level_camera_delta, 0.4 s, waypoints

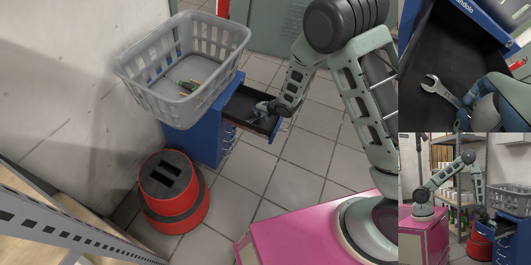R 256 826 639, -1 100 -1, -48 1 88, 3, tips 15 30 90, 15 53 92, 5 38 55, -8 35 48, -18 35 44. Camera 1343, -3 83 56, 100 4 0

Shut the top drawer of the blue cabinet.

R500500500500500500508t500493501i500504500m500499505r500499505l500499503
